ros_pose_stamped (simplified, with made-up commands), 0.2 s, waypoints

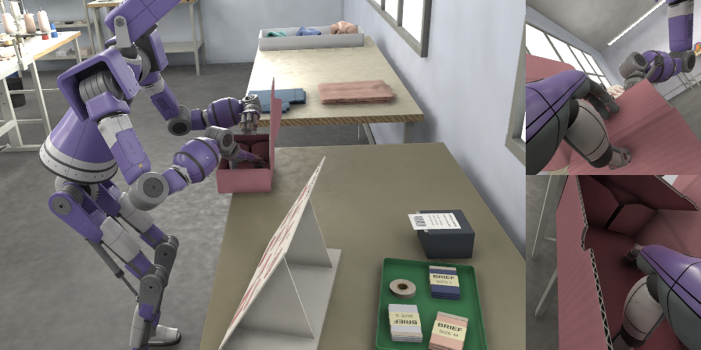R 423 -2 797, 2 2 -100, 57 82 3, 96, tips 15 -37 105, 21 130 107, 4 130 108, -13 131 104. L 432 144 893, 5 -76 -65, -3 65 -76, 52, tips 15 -13 124, 24 -81 125, 6 -80 125, -10 -40 66. Base. Camera 627 -1618 1579, -8 90 -43, 100 6 -5
right_pose: {position: {x: 0.4226, y: -0.0023, z: 0.7966}, orientation: {x: 0.297, y: 0.955, z: 0.012, w: 0.009}}
right_gripper: {position: 0.0960}
right_thumb: {thumb_x: 0.0148, thumb_y: -0.0373, thumb_z: 0.1047}
right_index: {index_x: 0.0211, index_y: 0.1298, index_z: 0.1068}
right_middle: {middle_x: 0.0040, middle_y: 0.1303, middle_z: 0.1080}
right_ring: {ring_x: -0.0126, ring_y: 0.1306, ring_z: 0.1045}
left_pose: {position: {x: 0.4321, y: 0.1438, z: 0.8931}, orientation: {x: -0.025, y: 0.908, z: -0.418, w: 0.014}}
left_gripper: {position: 0.0520}
left_thumb: {thumb_x: 0.0146, thumb_y: -0.0134, thumb_z: 0.1241}
left_index: {index_x: 0.0242, index_y: -0.0809, index_z: 0.1254}
left_middle: {middle_x: 0.0063, middle_y: -0.0801, middle_z: 0.1249}
left_ring: {ring_x: -0.0101, ring_y: -0.0401, ring_z: 0.0660}
base: {forward: 0.0000, left: 0.0000, turn_left: 0.000}

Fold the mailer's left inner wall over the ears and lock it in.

right_pose: {position: {x: 0.4189, y: -0.0046, z: 0.7846}, orientation: {x: 0.289, y: 0.957, z: 0.000, w: -0.001}}
right_thumb: {thumb_x: 0.0162, thumb_y: -0.0349, thumb_z: 0.1069}
right_index: {index_x: 0.0211, index_y: 0.1296, index_z: 0.1069}
right_middle: {middle_x: 0.0069, middle_y: 0.1164, middle_z: 0.1146}
right_ring: {ring_x: -0.0122, ring_y: 0.1304, ring_z: 0.1042}
left_pose: {position: {x: 0.4330, y: 0.1345, z: 0.8865}, orientation: {x: -0.027, y: 0.960, z: -0.277, w: 0.008}}
left_gripper: {position: 0.0521}
left_thumb: {thumb_x: 0.0147, thumb_y: -0.0132, thumb_z: 0.1241}
left_index: {index_x: 0.0242, index_y: -0.0815, index_z: 0.1254}
left_middle: {middle_x: 0.0063, middle_y: -0.0803, middle_z: 0.1250}
left_ring: {ring_x: -0.0101, ring_y: -0.0406, ring_z: 0.0657}
base: {forward: 0.0002, left: -0.0003, turn_left: 0.001}
